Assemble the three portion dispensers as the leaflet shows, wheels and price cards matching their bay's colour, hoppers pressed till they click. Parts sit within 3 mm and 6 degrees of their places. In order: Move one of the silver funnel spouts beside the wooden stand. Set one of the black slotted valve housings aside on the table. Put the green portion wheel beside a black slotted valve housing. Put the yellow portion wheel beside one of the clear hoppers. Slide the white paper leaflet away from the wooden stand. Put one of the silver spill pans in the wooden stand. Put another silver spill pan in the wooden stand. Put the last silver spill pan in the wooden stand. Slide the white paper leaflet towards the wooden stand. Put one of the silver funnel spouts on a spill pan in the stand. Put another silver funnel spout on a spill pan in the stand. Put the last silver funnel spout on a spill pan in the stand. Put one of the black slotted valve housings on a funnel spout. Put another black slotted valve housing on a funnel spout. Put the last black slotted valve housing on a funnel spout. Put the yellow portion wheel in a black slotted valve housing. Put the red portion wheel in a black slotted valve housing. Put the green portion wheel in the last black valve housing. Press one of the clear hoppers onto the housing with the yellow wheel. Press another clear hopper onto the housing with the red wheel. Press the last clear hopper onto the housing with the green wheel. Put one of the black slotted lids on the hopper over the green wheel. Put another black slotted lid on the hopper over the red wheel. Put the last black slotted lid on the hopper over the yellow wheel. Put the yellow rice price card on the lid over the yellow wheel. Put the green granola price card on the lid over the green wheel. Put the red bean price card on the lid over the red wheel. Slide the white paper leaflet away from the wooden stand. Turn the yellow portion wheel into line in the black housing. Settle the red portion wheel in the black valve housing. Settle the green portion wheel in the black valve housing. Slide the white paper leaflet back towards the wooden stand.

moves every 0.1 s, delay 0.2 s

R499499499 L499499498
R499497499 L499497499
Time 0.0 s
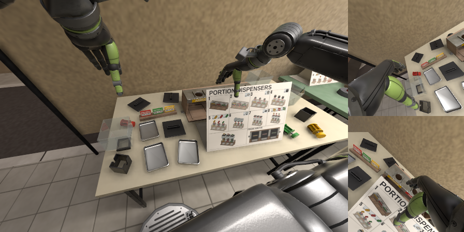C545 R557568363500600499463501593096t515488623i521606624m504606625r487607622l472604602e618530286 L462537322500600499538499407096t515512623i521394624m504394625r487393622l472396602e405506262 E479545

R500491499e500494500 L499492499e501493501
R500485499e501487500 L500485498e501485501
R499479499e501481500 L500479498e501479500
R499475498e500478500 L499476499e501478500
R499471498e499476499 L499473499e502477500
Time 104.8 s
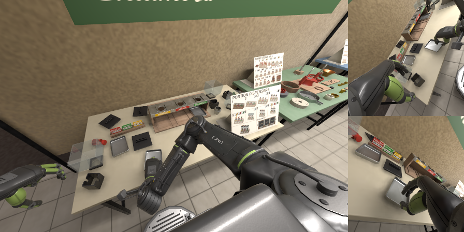C545 R472656308497595532489468594018t515531624i524563626m506563625r490540566l478539559e525590320 L403604273501600500477500403059t515490625i524416625m506416626r490460566l478461560e378548177 E479545

R501514500t500504500i500495500m500495500e506514493
R501509500e505510495
R501505500t500504500i500494500m500495500e504508496
R501502499t500504501i500494500m500495500e502505497
Rt500503501i500494500m500495500
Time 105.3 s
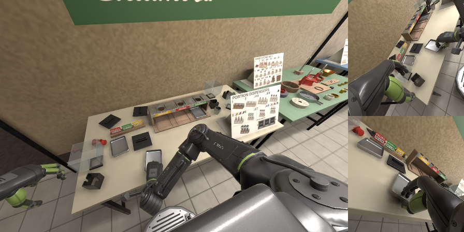C545 R472663309496595532489468594010t515534624i524559626m506559625r490540566l478539559e528596317 L403604273501600500477500403059t515490625i524416625m506416626r490460566l478461560e378548177 E479545

Rt501503501i500494500m500495500
Rt501505500i500497500m500495500
Rt501505498i499496498m500498498
Rt502512495i498492496m499495496r500500498l500500498
Rt502519492i497490495m499492495r500500497l501500497
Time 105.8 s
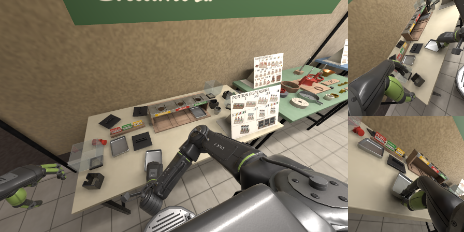C545 R472663308496595532489468594000t515538625i524553627m507554626r490540566l478539559e529597317 L403604273501600500477500403059t515490625i524416625m506416626r490460566l478461560e378548177 E479545

R502501500t503521491i498491495
Ri498492496r500500497l501501498
Rr500500497l501500498
R501498500t503519493l500500498
R501490500t503518493i497490496r500500497l500500498
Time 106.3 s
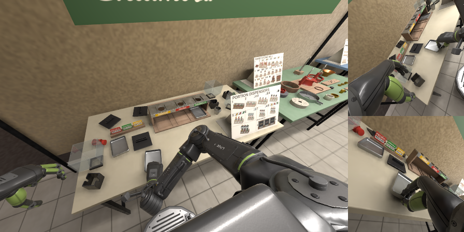C545 R472664308496595532489468594000t515540624i524552626m506553625r490540562l479540556e529597317 L403604273501600500477500403059t515490625i524416625m506416626r490460566l478461560e378548177 E479545

R501480500
R501468500r500501497l500501498
R503461502501499500500e501481512
R514470514501497500500e514477517
R525484529501496500500m499491495r499501499l500501498e531474521
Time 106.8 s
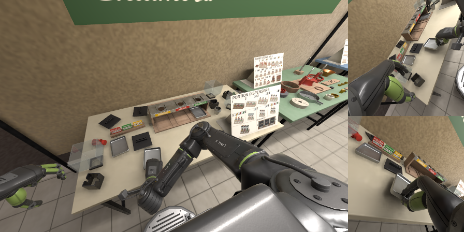C545 R472654309496595532489468594000t515540624i524552626m506554625r490541558l479540553e530594319 L403604273501600500477500403059t515490625i524416625m506416626r490460566l478461560e378548177 E479545

R532496538501496500500e542475519
R533500541501496501500e545475515
R533501540501496501500r500501499e545476510
R533501540502496501500
R533501539502496500500e551487498
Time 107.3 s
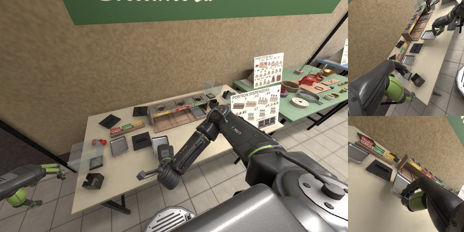C545 R486648327493594533482466592000t515540624i524552626m506554625r490542557l478542551e547581328 L403604273501600500477500403059t515490625i524416625m506416626r490460566l478461560e378548177 E479545

R534502540501496500500e555491492
R534502541501496501500e551492488
R534501541502496501500e544488488
R534501540502496500500e540492485
R533501539501496500500
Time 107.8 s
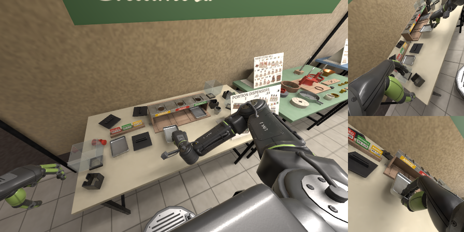C545 R503650349491593534475464590000t515540624i524552626m506554625r490542556l478542551e574573327 L403604273501600500477500403059t515490625i524416625m506416626r490460566l478461560e378548177 E479545

R534502540501496501500
R532501540502496501500
R531502541502496501500e514492493
R526504542501496501500
R510507542501497500500
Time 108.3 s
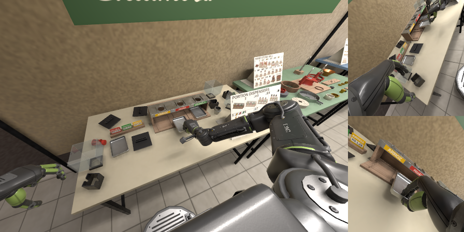C545 R520652372488593535468462587000t515540624i524552626m506554625r490542556l478542551e591568320 L402604273501600500477500403059t515490625i524416625m506416626r490460566l478461560e377548177 E479545

R493510538501498500500
R487508532
R489506523e478507510 L500499499
R492503514
R496501507
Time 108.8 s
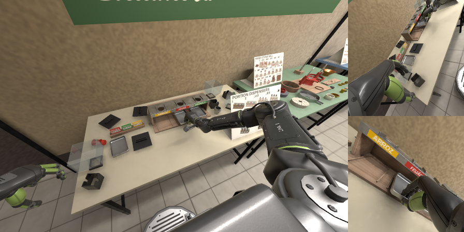C545 R522657393486592535465462585000t515540624i524552626m506554625r490542556l478542551e586570322 L403604273501600500477500403059t515490625i524416625m506416626r490460566l478461560e378548176 E479545

R499500502
Rt502517493i497489495r500501500
hold
hold
hold
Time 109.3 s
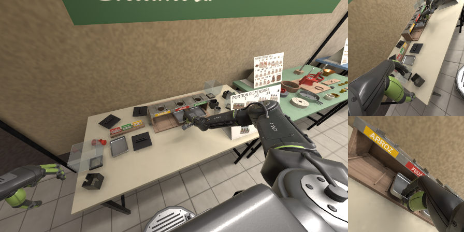C545 R520658396486592536465462585000t514540624i524552626m506554625r490543556l478542551e581571324 L403604273501600500477500403059t515490625i524416625m506416626r490460566l478461560e377548176 E479545

hold
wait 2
R499499500500502500500
R499499500501503499500
R498499500501504499500
R498500500501504499500
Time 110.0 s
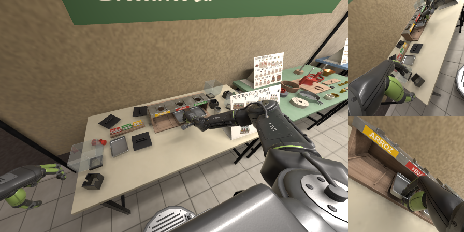C545 R520658396487592536467461586000t514540624i524552625m506554625r490543556l478542551e580572325 L403604273501600500477500403059t515490625i524416625m506416626r490460566l478461560e377548176 E479545

R498502501501504499500
R499505501
R500506500
R500505500
hold
